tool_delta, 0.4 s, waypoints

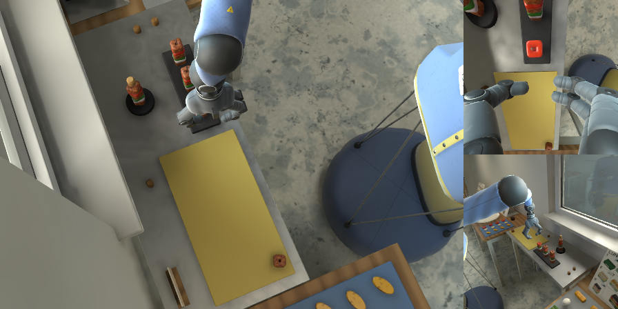R -48 1210 449, -1 100 1, 96 1 29, 40, tips 0 -32 159, 15 31 160, -15 30 160. Base. Camera 1342, 0 96 28, 100 0 0

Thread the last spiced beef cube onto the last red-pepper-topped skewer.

R353524519500499513499t500500500i500500500m500500500 B500500500
